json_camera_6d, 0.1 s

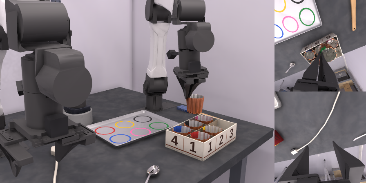R -176 124 532, -3 96 28, 75 -16 64, 75. L 147 11 899, 9 96 25, 99 -12 11, 4. Camera 386, 0 -96 -27
{"right": {"position": [-0.176, 0.124, 0.532], "rotation": [-0.658, -0.234, 0.716, 0.753, -0.165, 0.637], "gripper": 0.075}, "left": {"position": [0.147, 0.011, 0.899], "rotation": [-0.137, -0.235, 0.962, 0.986, -0.122, 0.111], "gripper": 0.004}}

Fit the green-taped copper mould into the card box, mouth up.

{"right": {"position": [-0.176, 0.124, 0.532], "rotation": [-0.658, -0.234, 0.716, 0.752, -0.165, 0.638], "gripper": 0.075}, "left": {"position": [0.187, 0.017, 0.883], "rotation": [-0.140, -0.232, 0.963, 0.985, -0.128, 0.113], "gripper": 0.000}}
